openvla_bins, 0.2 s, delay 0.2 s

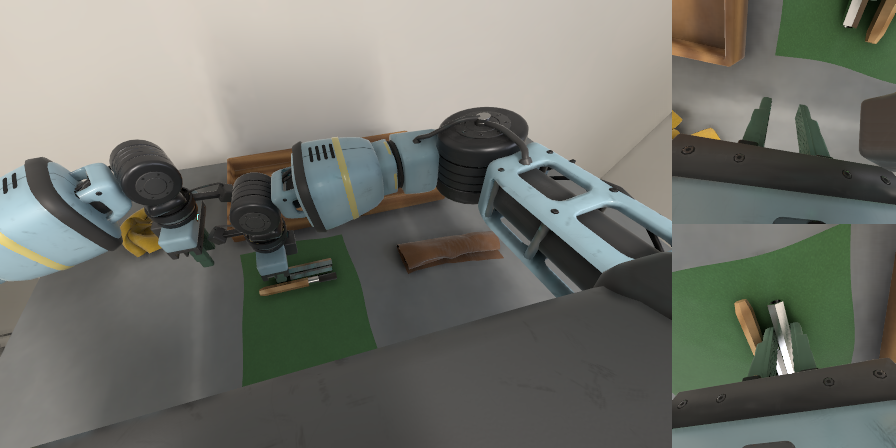R -118 101 537, 0 63 78, -25 -76 61, 17. L -260 59 512, 0 62 78, 24 76 -61, 30. Base. Head -14 52. Camera 500, 0 -62 -78

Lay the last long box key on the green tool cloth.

128 128 128 128 128 128 75 128 128 128 128 128 128 69 128 128 128 128 128
